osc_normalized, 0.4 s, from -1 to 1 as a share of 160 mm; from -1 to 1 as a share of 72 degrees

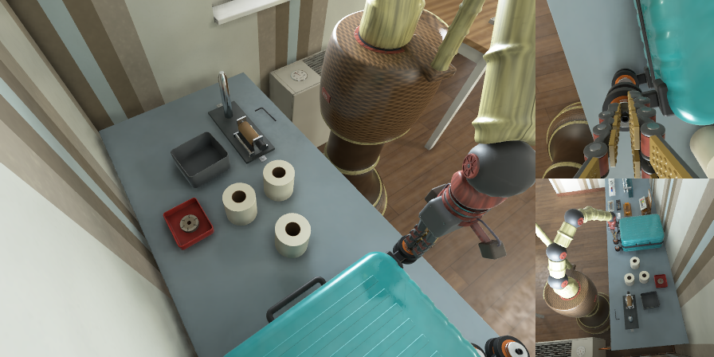R 277 607 217, -1 0 -100, 100 5 -1, 8. Base. Camera 652 736 828, -17 -54 -83, -95 32 -2

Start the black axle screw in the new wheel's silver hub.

[0.005, 0.006, 0.039, -0.006, 0.004, -0.113, 1.00, 0.000, 0.000, 0.000]
